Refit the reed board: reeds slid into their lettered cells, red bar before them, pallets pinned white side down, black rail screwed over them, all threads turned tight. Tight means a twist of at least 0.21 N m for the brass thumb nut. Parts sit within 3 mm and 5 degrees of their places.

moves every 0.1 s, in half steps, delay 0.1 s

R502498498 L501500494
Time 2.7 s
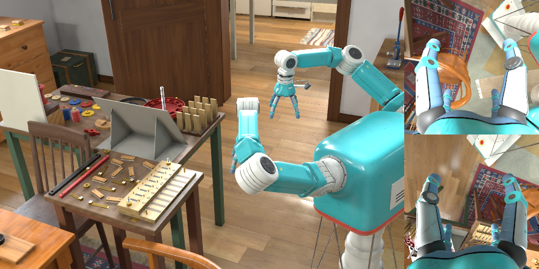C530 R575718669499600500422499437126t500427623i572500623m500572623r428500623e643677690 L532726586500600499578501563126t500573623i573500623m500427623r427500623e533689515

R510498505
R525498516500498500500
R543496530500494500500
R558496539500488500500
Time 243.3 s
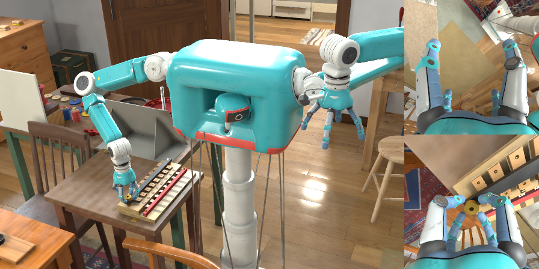C530 R417770603500600498599499483037t500475623i525500623m500525623r475500623e386676654 L580651507501600500410501544126t500573623i573500623m500427623r427500623e642608542

R500502500500386500500
R500502500500386500500
R500502500500386500500
R500502500500384500500
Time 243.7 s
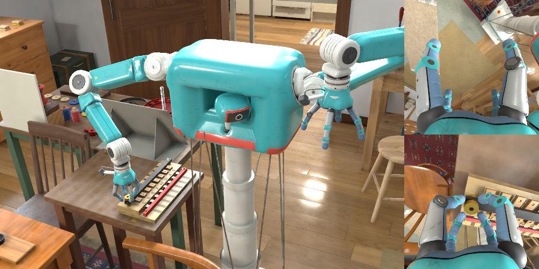C530 R417770603501600499577500563037t500475623i525500623m500525623r475500623e384672649 L580651507501600500410501544126t500573623i573500623m500427623r427500623e642608542

R497502501500384500500
R500502500500384500500
R500502500500410500500
R500502500500456500500
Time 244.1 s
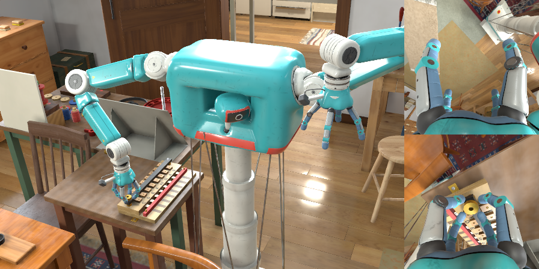C530 R416770603501600500502500600037t500475623i525500623m500525623r475500623e382669644 L580651507501600500410501544126t500573623i573500623m500427623r427500623e642608542

hold
hold
hold
hold
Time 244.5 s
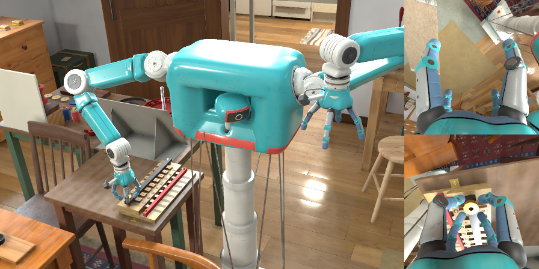C530 R416770603501600500483500599037t500475623i525500623m500525623r475500623e382668643 L580651507501600500410501544126t500573623i573500623m500427623r427500623e642608542

R500504500
R502506501
hold
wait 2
R500502500498502499500t500505500i495500500m500494500r505500500
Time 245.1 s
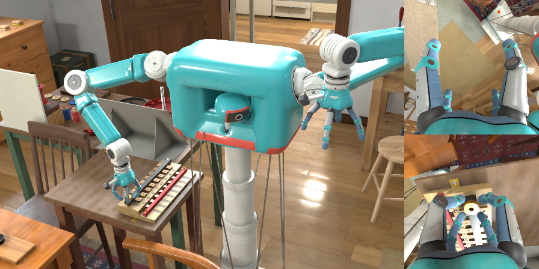C530 R417770603501600500483500599037t500475623i525500623m500525623r475500623e382669643 L580651507501600500410501544126t500573623i573500623m500427623r427500623e642608542

R500502500498506499500
R497502501500512500500t500505500i495500500r505500500
R498502499502524501500t500505500i494500500m500494500r505500500
R498502499500560500500t500505500i494500500m500494500r505500500
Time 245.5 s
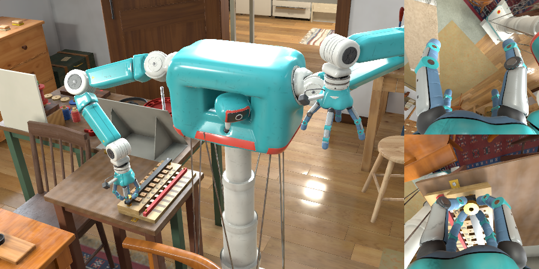C530 R416770603501600500490500600027t500480623i521500623m500520623r479500623e382669643 L580651507501600500410501544126t500573623i573500623m500427623r427500623e642608542

R500502500500596500500t500500499i494500500m500494500r505500500
R499502502500612500500t500503498i496500498m500495497r504500498
R500504500500614500500t500508496i490500495m500489494r511500495
R500504500500616500500t500513495i484500491m500484491r516500491
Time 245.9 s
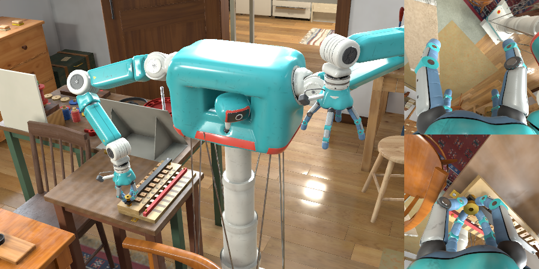C530 R416770603501600499548500588024t500480623i518500624m500518624r481500624e383671647 L580651507501600500410501544126t500573623i573500623m500427623r427500623e642608542

R500502500503616499500t500512495i483500491m500482491r517500491
R500502500501616498500
R500502500500616500500i484500492
R500502500502616501500
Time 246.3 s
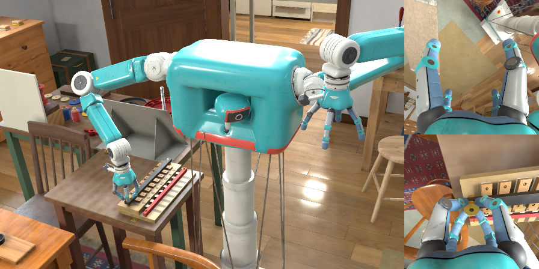C530 R416770603501600498598499521022t500483623i517500623m500518623r482500623e385675652 L580651507501600500410501544126t500573623i573500623m500427623r427500623e642608542

R500502500502616501500
R498502499500616500500
R498502499500616500500
R498502499500616500500
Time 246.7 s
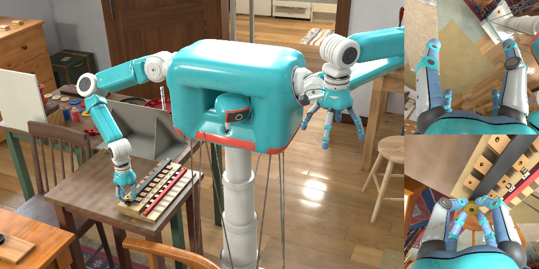C530 R417770603500600499572499431021t500483623i517500623m500518623r482500623e388679657 L580651507501600500410501544126t500573623i573500623m500427623r427500623e642608542

R498502499500616500500
R498502499500616500500
R498502499500616500500
R498502499500616500500e522522521
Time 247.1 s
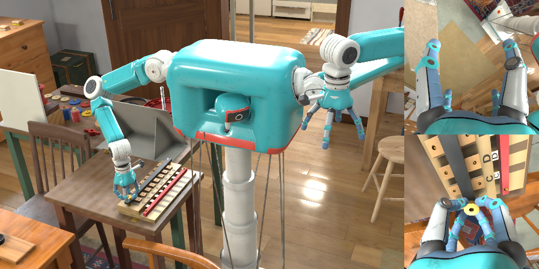C530 R417770602499600499493499400021t500483623i517500623m500517623r482500623e393685663 L580651507501600500410501544126t500573623i573500623m500427623r427500623e642608542

R498502499502616501500
R497502501503616499500
R497502501500616500500
R497502501500616500500
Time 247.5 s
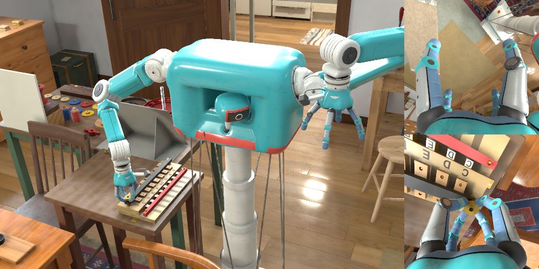C530 R417770602500600500419500441021t500482623i517500623m500517623r482500623e399692667 L580651506501600500410501544126t500573623i573500623m500427623r427500623e642608542

R499502502500616500500
R499502502502616501500
R500502500502614501500
R500502500500614500500e557542514
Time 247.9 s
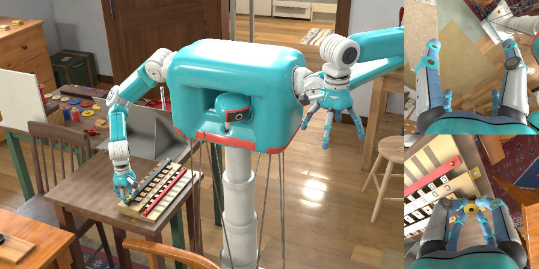C530 R416771602500600501403500524021t500482623i517500623m500517623r482500623e409701672 L580651507501600500410501544126t500573623i573500623m500427623r427500623e642608542

R500502500500616500500
R500502500500616500500
R500502500502608501500
R500502500502568501500e539524497
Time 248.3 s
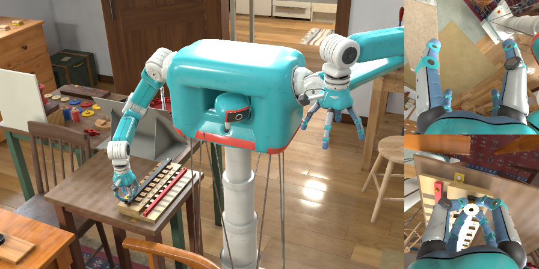C530 R416771603501600500455501589021t500482623i517500623m500517623r482500623e424711674 L580651507501600500410501544126t500573623i573500623m500427623r427500623e642608542

R500502500500524500500
hold
hold
R500500500500496500500t500509496i488500494m500487494r512500495
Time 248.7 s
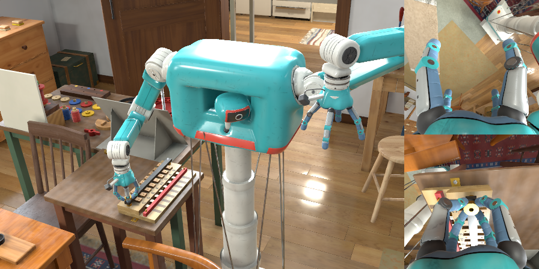C530 R416771603501600500474500596021t500482623i517500623m500517623r482500623e429715674 L580651507501600500410501544126t500573623i573500623m500427623r427500623e642608542

R500500500500492500500t500503498i496500498m500495498r504500498
R500502500500482500500t500499500i501500500m500501500r499500500
R500502500500466500500t500498500i502500500m500502500r498500500
R500502500500432500500t500497500i503500500m500503500r497500500
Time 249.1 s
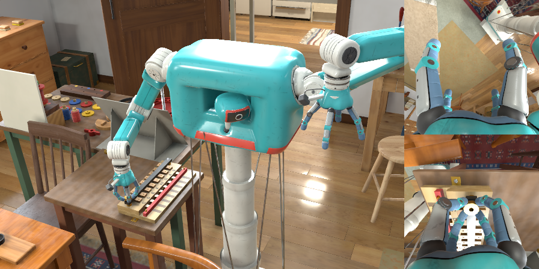C530 R416771603501600500464500593024t500481623i518500623m500519624r481500623e428714674 L580651507501600500410501544126t500573623i573500623m500427623r427500623e642608542

R500502500500402500500t500496500i504500500m500504500r496500500
R500502500498390499500t500495500i506500500m500506500r495500500e425448497
R500502500499386497500
R502502501500384500500
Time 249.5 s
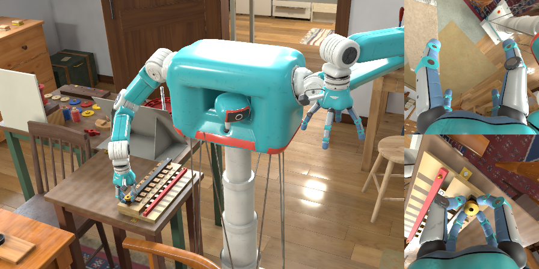C530 R416770603500600500411500546033t500476623i523500623m500523623r477500623e416706674 L580651507501600500410501544126t500573623i573500623m500427623r427500623e642608542

R500502500500386500500
R500502500500386500500
R500502500499384497500
R500502500499384497500
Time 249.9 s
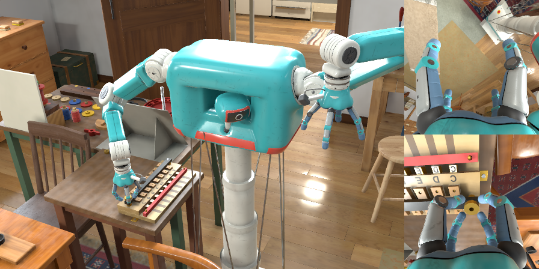C530 R416770603499600501404500473037t500475623i525500623m500525624r475500623e404697670 L580651507501600500410501544126t500573623i573500623m500427623r427500623e642608542

R500502500500386500500
R500502500500386500500
R500502500498386499500
R500502500498384499500
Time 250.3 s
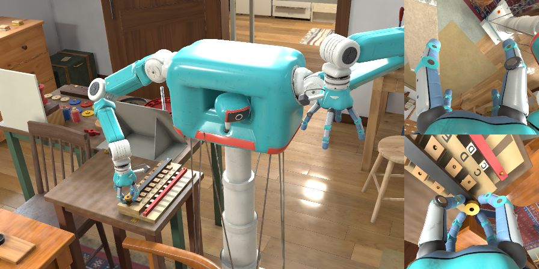C530 R417771603499600501458500409037t500475623i525500623m500525624r475500623e395689665 L580651507501600500410501544126t500573623i573500623m500427623r427500623e642608542

R500502500500386500500
R500502500500384500500
R500502500500384500500
R500502500500386500500
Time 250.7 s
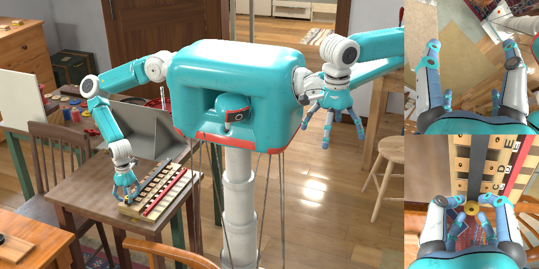C530 R417770603499600499551500414037t500475623i525500623m500525624r475500623e390682659 L580651507501600500410501544126t500573623i573500623m500427623r427500623e642608542

R500502500500384500500
R500502500500384500500
R499502502500386500500
R499502502498386499500
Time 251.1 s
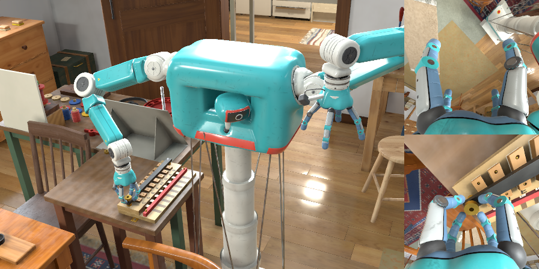C530 R417770602499600499596501472037t500475623i525500623m500525624r475500623e387678654 L580651507501600500410501544126t500573623i573500623m500427623r427500623e642608542

R500502500499384497500
R500502500500384500500
R500502500500384500500
R500502500500386500500
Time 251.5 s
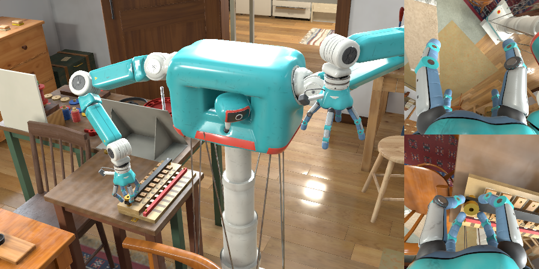C530 R417770603500600499577500564037t500475623i525500623m500525624r475500623e384673649 L580651507501600500410501544126t500573623i573500623m500427623r427500623e642608542

R498502499500386500500
R500502500498384499500
R500502500498392499500
R500502500500434500500
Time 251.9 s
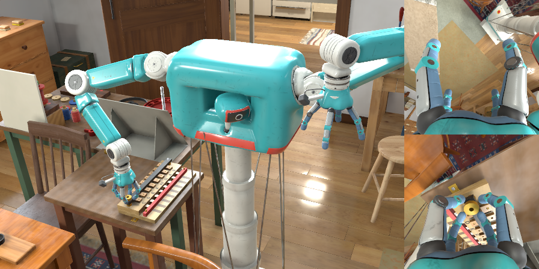C530 R416770603501600499513501599037t500475623i525500623m500525624r475500623e382670644 L580651507501600500410501544126t500573623i573500623m500427623r427500623e642608542

R500502500500476500500
hold
hold
R500502500500504500500t500504500i495500500m500495500r504500500
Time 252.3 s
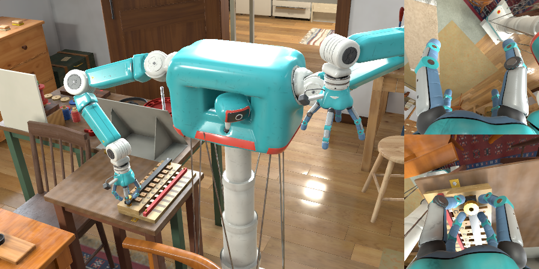C530 R416770603501600499482501598037t500475623i525500623m500525624r475500623e382668642 L580651507501600500410501544126t500573623i573500623m500427623r427500623e642608542

R500502500500506500500t500505500m500494500r505500500
R500502500500512500500t500505500i494500500m500494500r505500500
R499502502500524500500t500505500i494500500m500494500r505500500
R499504502502560501500t500505500i494500500m500494500r505500500
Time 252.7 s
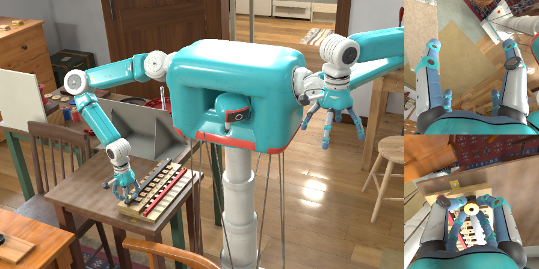C530 R416770602501600499487501599028t500479623i521500623m500521624r479500623e382669642 L580651507501600500410501544126t500573623i573500623m500427623r427500623e642608542

R500504500502596501500t500501500i494500500m500499500r501500500
R500502500500612500500t500503498i495500498m500494497r505500498
R500502500500616500500t500509495i486500493m500484492r514500493
R502502501500616500500t500513494i482500490m500480489r519500490
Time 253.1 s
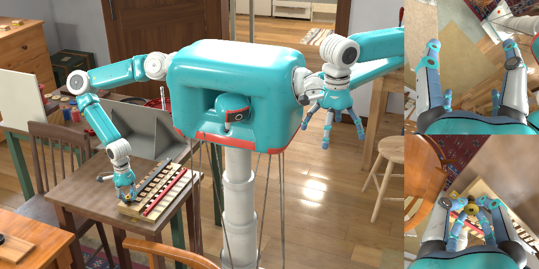C530 R416770603501600499547500588024t500481623i517500624m500519624r480500624e383671646 L580651507501600500410501544126t500573623i573500623m500427623r427500623e642608542

R503502499499616502500m500481490
R501502498499614502500t500511495i484500491
R501500498500614500500t500512494i482500490m500481490r518500491
R501500498500616500500t500513493i480500488m500478488r520500489
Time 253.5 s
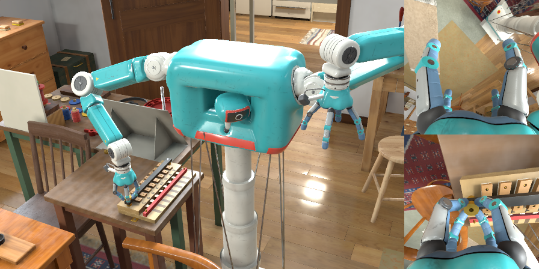C530 R416771603499600499598501521021t500483623i516500623m500517623r482500623e385675652 L580651507501600500410501544126t500573623i573500623m500427623r427500623e642608542

R501502498500616500500t500514493i479500487m500477487r521500488
R499500497500616500500t500515492i478500486m500476486r522500487
R498500499500616500500i477500486r523500487
R498500499502616501500
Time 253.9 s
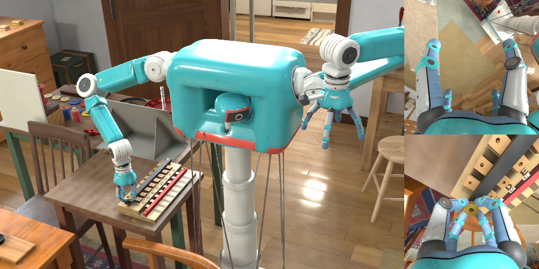C530 R417771603499600499573500431020t500483623i516500623m500517623r482500622e388680657 L580651507501600500410501544126t500573623i573500623m500427623r427500623e642608542

R498500499502616501500
R498500499499614502500
R498500499499614502500
R498500499502616501500
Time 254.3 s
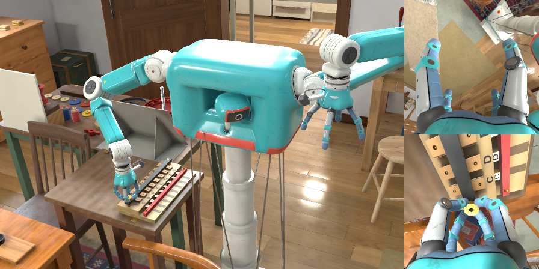C530 R417771602499600500496500400020t500483623i516500623m500517623r482500622e392686662 L580651507501600500410501544126t500573623i573500623m500427623r427500623e642608542

R498500499502616501500
R497500501500616500500
R497500501499616502500e529526525
R497500501502616501500
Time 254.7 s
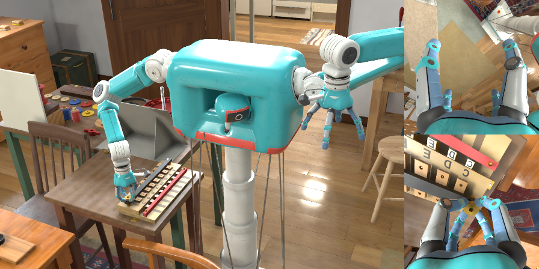C530 R417771602500600501428501431020t500483623i516500623m500517623r482500622e399693667 L580651506501600500410501544126t500573623i573500623m500427623r427500623e642608542

R497500501502614501500
R499500502500614500500
R499500502499612502500
R499500502502588501500
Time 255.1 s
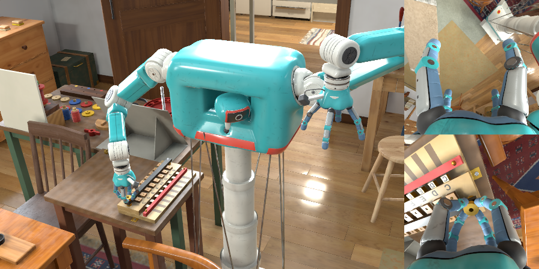C530 R417771602501600501402501520020t500483623i516500623m500517623r482500623e408701672 L580651507501600500410501544126t500573623i573500623m500427623r427500623e642608542

R499500502502562501500
R499500502500550500500
R499500502500546500500
R499500502500546500500e522514504
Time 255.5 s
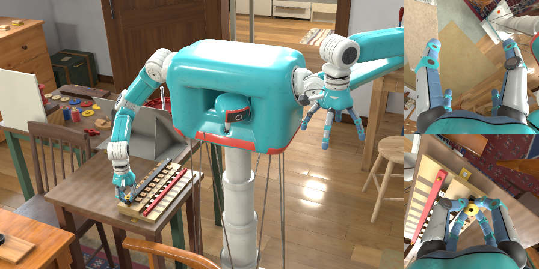C530 R416771602501600500423501563020t500483623i516500623m500517623r482500623e417707674 L580651506501600500410501544126t500573623i573500623m500427623r427500623e642608542

R500500500502546501500
R500500500502548501500
R502500501500548500500
R502500501500546500500
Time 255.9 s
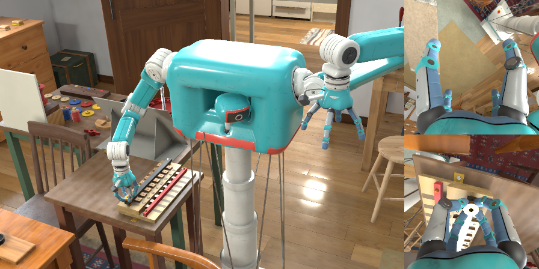C530 R416771602501600500450500586020t500483623i516500623m500517623r482500623e423712674 L580651507501600500410501544126t500573623i573500623m500427623r427500623e642608542

R500500500500544500500
R502500501500528500500e513504500
hold
hold
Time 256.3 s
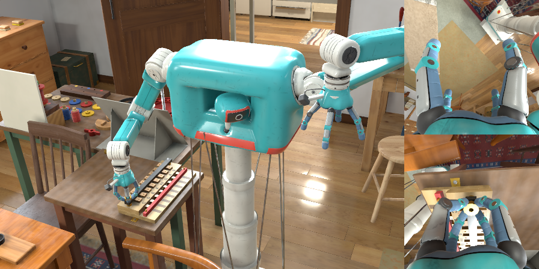C530 R416771602501600500473501596020t500483623i516500623m500517623r482500623e429715674 L580651507501600500410501544126t500573623i573500623m500427623r427500623e642608542

hold
R500500500500498500500t500512494i482500490m499481490r518500491
R502500501500494500500t500504498i494500497m500493497r506500497
R502500501500482500500t500499500i501500500m500501500r499500500
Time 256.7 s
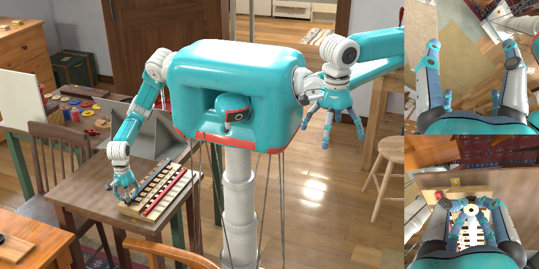C530 R416771602501600500472500596020t500483623i516500623m500517623r482500623e428714674 L580651507501600500410501544126t500573623i573500623m500427623r427500623e642608542

R502500501500468500500t500498500i502500500m500502500r498500500
R500500500500438500500t500497500i503500500m500503500r497500500
R500500500500412500500t500496500i503500500m500504500r496500500
R500502500500400500500t500494500i507500499m500507499r495500500
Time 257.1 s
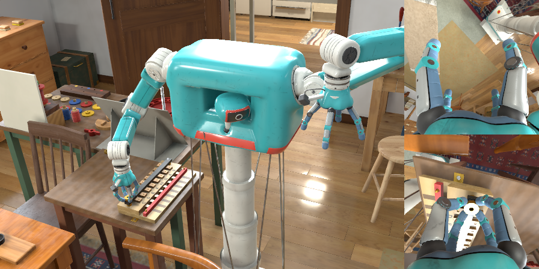C530 R416771602501600501440500580027t500480623i520500623m500520624r479500623e423711674 L580651507501600500410501544126t500573623i573500623m500427623r427500623e642608542

R500502500498398499500m500505499e435454492
R500502500498400499500i504500500
R500502500500398500500m500501500
R500502500501398498500r499500500
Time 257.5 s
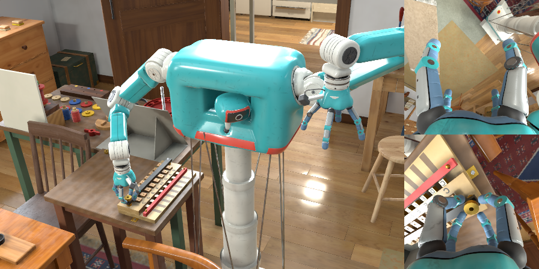C530 R416771602500600501404500526037t500475623i525500623m500525623r476500623e410703673 L580651507501600500410501544126t500573623i573500623m500427623r427500623e642608542

R500502500501398498500
R500502500500398500500
R500502500498398499500
R500502500498398499500
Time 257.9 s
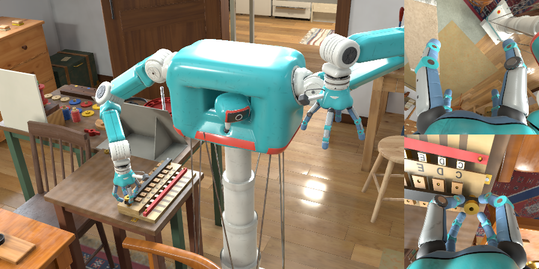C530 R416770602499600501417500444037t500475623i525500623m500525623r475500623e401695668 L580651507501600500410501544126t500573623i573500623m500427623r427500623e642608542

R500502500500404500500
R500502500500442500500
R500502500500480500500
hold
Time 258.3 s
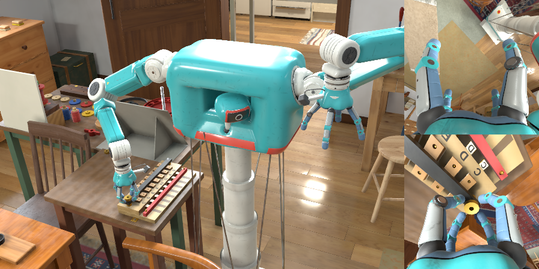C530 R416770602498600500459500409037t500475623i525500623m500525623r475500623e395689665 L580651506501600500410501544126t500573623i573500623m500427623r427500623e642608542

hold
R500502500500502500500t500505500i495500500m500496500r505500500
R500502500500506500500
R502502501500512500500i495500500m500496500
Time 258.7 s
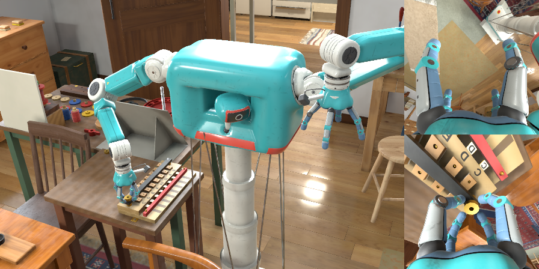C530 R417770602498600500459500409034t500477623i524500623m500524623r476500623e395689665 L580651507501600500410501544126t500573623i573500623m500427623r427500623e642608542

R502502501500520500500t500505500i494500500m500496500r505500500
R502502501500536500500t500505500i494500500m500496500r505500500
R500504500500550500500i494500500m500496500r505500500e508508507
R500504500500554500500t500499500i496500500m500495500r500500499
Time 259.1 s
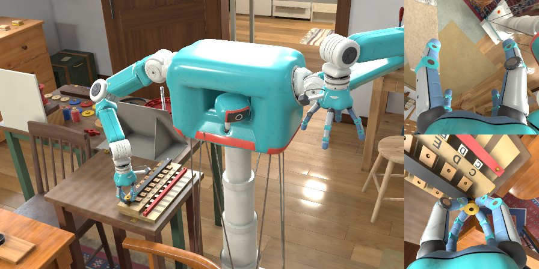C530 R417770603499600501440500420025t500482623i518500624m500520623r480500624e397690666 L580651507501600500410501544126t500573623i573500623m500427623r427500623e642608542

R500502500502554501500t500506497i490500495m500492496r510500495
R499504502502556501500t500513494i481500490m500483491r520500490
R499504502500556500500t500516492i477500486m500478487r524500487
R501502503500554500500t500513494i480500489m500481490r520500490
